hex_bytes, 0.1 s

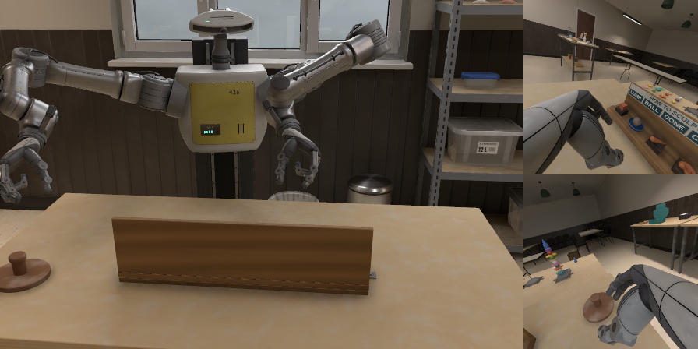R -536 460 1093, 52 68 -52, -71 0 -71, 55, tips 13 15 134, 26 86 135, 7 86 135, -11 44 71. L 72 459 1150, -32 68 -66, -90 0 44, 31, tips 13 -17 134, 16 -84 136, 7 -47 80, -11 -43 71. Base. Camera 601, 0 36 93, 100 1 0

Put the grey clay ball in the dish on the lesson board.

done
